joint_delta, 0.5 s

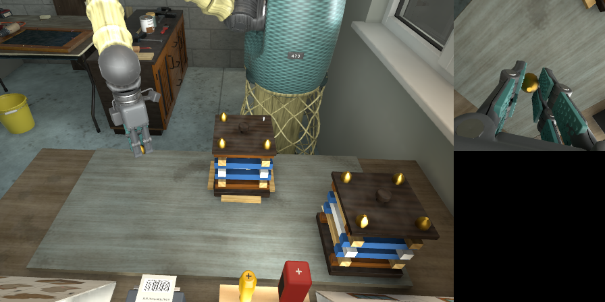R joints 141 53 25 103 -65 -66 -100, 713 -445 1015, 1 0 -100, 78 62 1, 21. Torso joints 643. Base. Camera 1261 -151 1514, -74 -8 -67, -11 99 0

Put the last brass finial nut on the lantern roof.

R535467546608517494524480 B500500500
